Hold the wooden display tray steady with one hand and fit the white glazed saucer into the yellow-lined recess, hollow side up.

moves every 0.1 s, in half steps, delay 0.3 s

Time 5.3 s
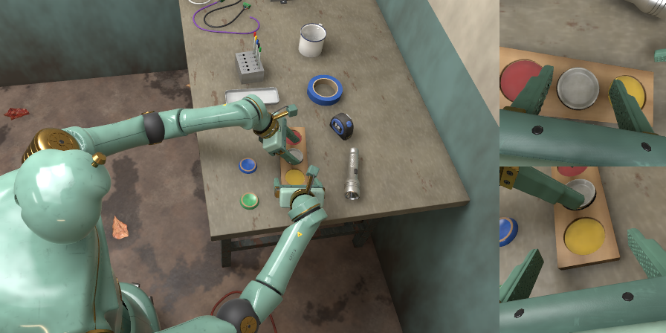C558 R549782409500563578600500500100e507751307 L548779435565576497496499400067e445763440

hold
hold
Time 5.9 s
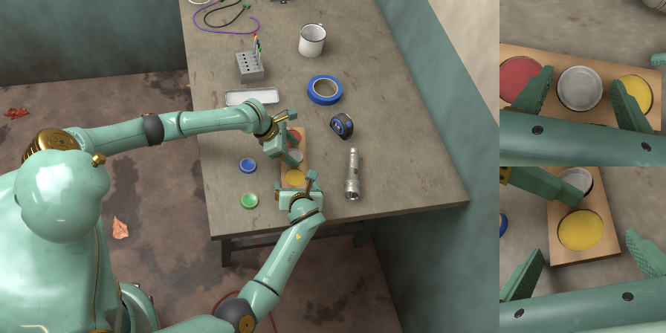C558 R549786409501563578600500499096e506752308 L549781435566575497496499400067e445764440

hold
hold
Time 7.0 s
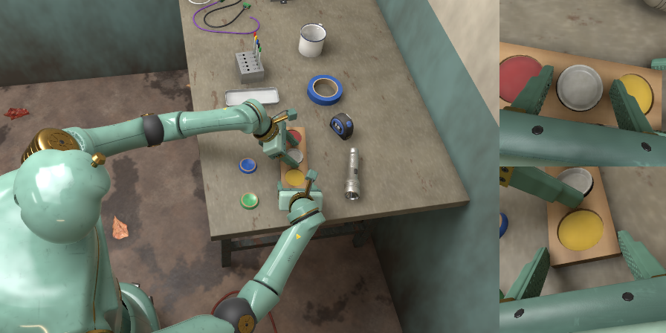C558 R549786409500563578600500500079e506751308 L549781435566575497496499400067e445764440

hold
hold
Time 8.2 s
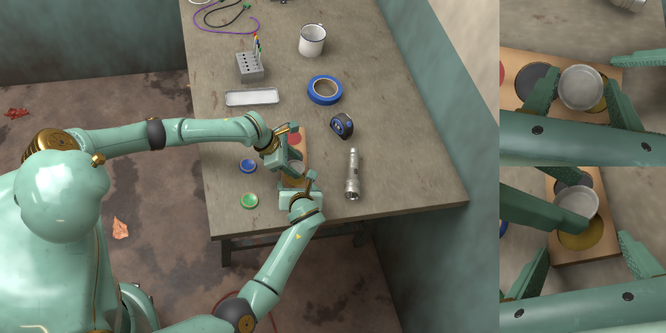C558 R549786409500563578600500500079e506751308 L549779419566575497497500400054e448765435

hold
hold
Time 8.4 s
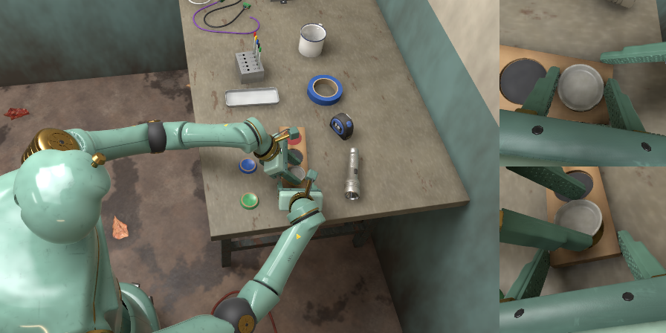C558 R549786409500563578600500500079e506752308 L549780417566575497497500400054e448766435

L499504502
L497510501e496508494
L497510501e496510494
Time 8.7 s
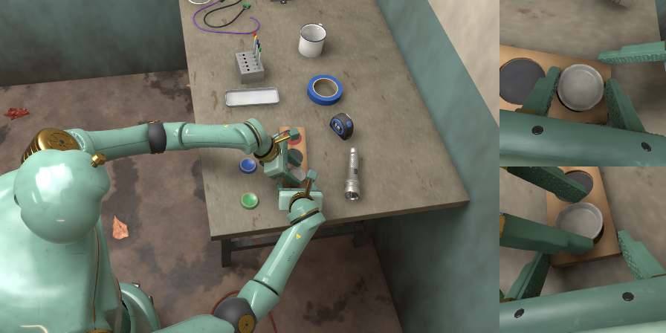C558 R549786409500563578600500500079e506752308 L549780417566575497496500400054e448766435

L500508500
L500506500
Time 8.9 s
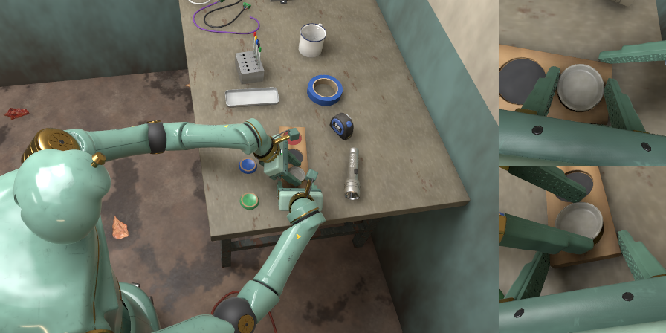C558 R549786409500563578600500500079e506751308 L549781417565576497496499400054e448766434

L498504499
hold
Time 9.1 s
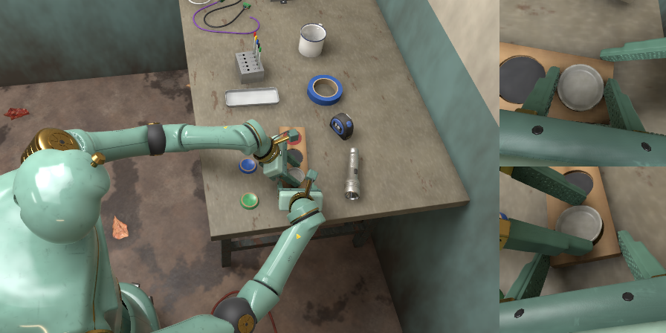C558 R549786409500563578600500499079e506751308 L549782417566575497496500400054e448767434

hold
hold
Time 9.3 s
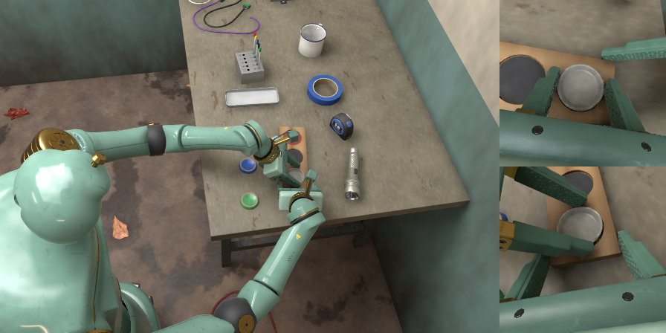C558 R549786409500563578600500500079e506751308 L549782417566575497496500400054e447767434

L500502500500500500510
L500502500500500500508
hold
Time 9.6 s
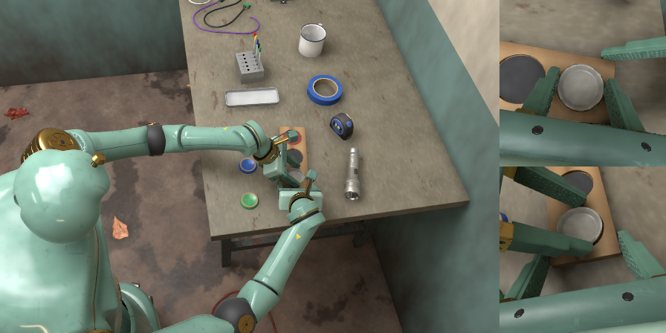C558 R549786409500563578600500500079e506751308 L549782417566575497496500400054e447767434

hold
L500498500
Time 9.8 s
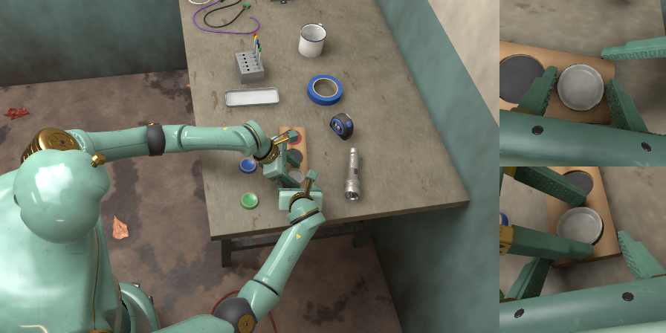C558 R549786409501563578600500499079e506751308 L549782417566575497496500400062e447767434

L500492500
R498502499500500500518 L497482501
L496470500
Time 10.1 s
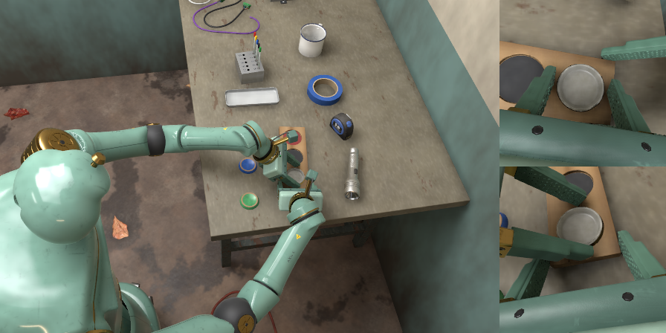C558 R549786409501563578600500499079e506752308 L549782417566575497496500400062e447767434

L491458500
R499496497 L485446500
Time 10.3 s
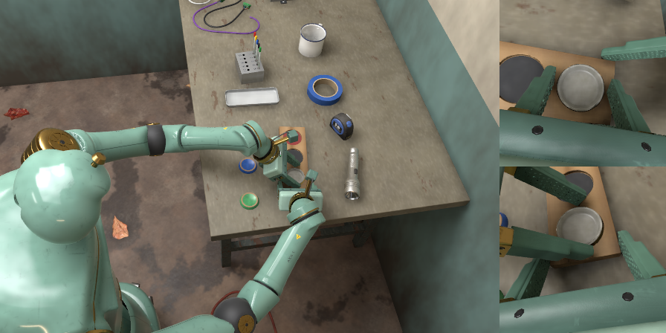C558 R549786409501563578600500499079e506752308 L549781417566575497496500400062e447767434

R498488490 L478440499
R499476482 L476440500
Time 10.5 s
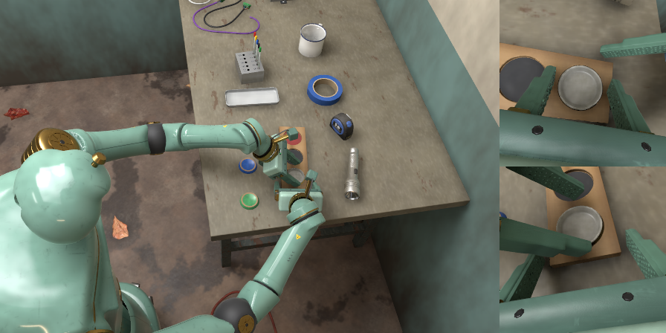C558 R549786409500563578600500499097e506752308 L548778418566575497496500400062e448765435

R499456467e516500463 L474444499
R499430454e525492448 L476452500
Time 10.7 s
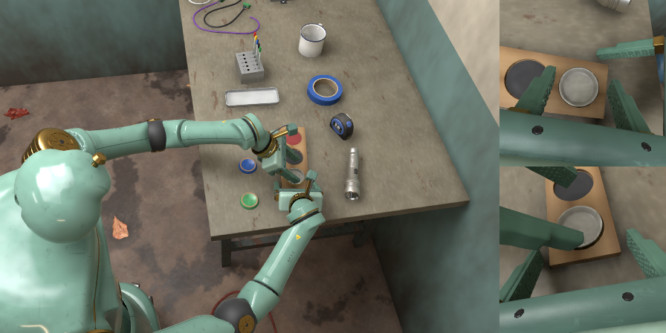C558 R549786409500563578600500499097e507752306 L546772418566575497496500400062e448763437

R499424452e527484449 L480462500
R499440462e520482465 L485476500
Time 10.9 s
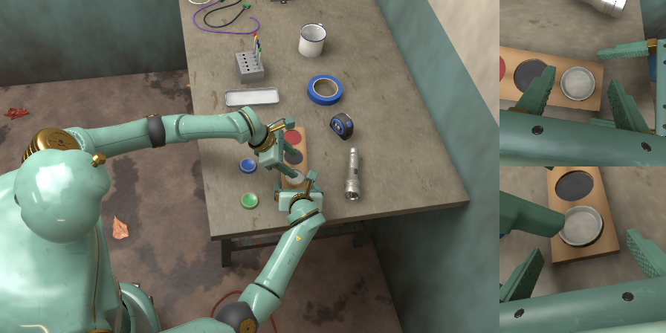C558 R549783406501563578600500499097e508752303 L544766418566575497497500400062e448760439

R499464478e511488481 L491486500
R499484493 L496494500
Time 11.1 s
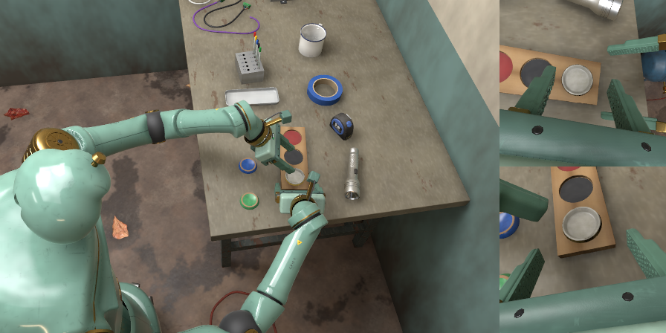C558 R549774401501562578600499499097e511750297 L541761418566575497497500400062e448759440

hold
R498498499
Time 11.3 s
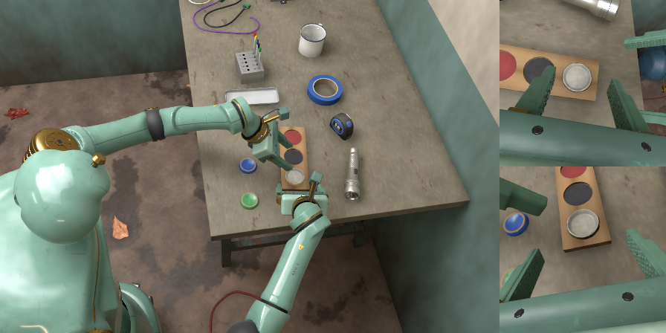C558 R549769398501563578600500499097e512749294 L540759418566575497496500400062e448758441

hold
R498498499
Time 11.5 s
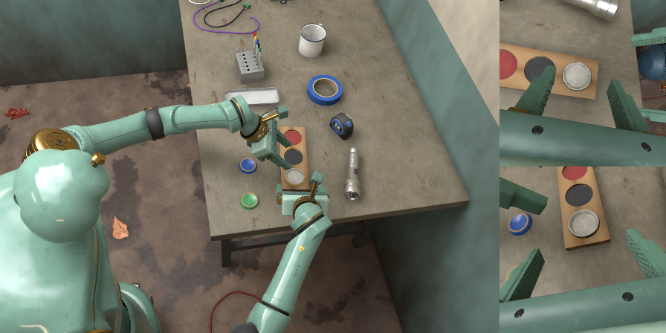C558 R549768397501562578600500499097e512749294 L540758418566575497496500400062e448758441

hold
hold
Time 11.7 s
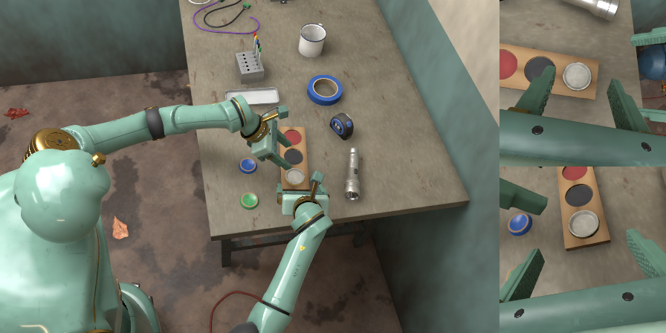C558 R549768397500562578600500499097e512749294 L540758418566575497496500400062e448758441

hold
hold
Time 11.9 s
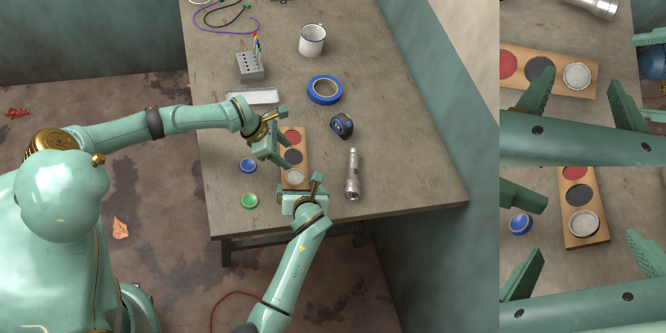C558 R549768397500562578600500500097e512749294 L540758418566575497496500400062e448758441

hold
hold
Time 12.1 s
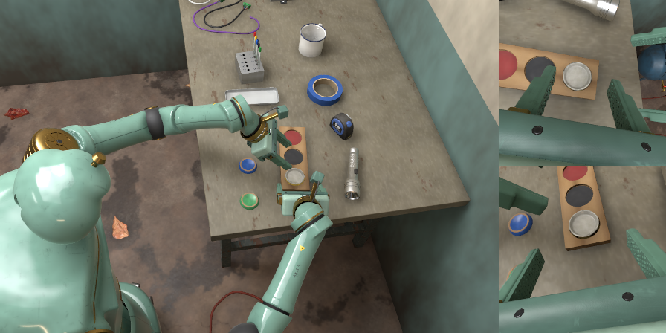C558 R549768397500562578600500500097e512749294 L540758418566575497496500400062e448758441

hold
hold
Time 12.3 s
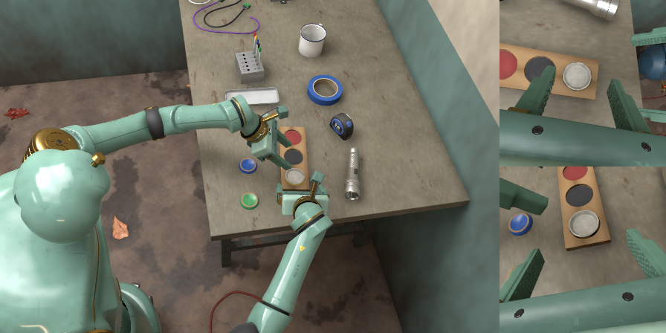C558 R549768397500562578600500500097e512749294 L540758418566575497496500400062e448758441

hold
hold
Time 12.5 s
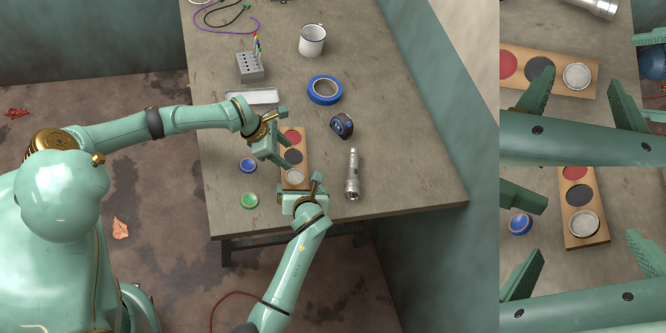C558 R549768397500562578600500500097e512749294 L540758418566575497496500400062e448758441

done
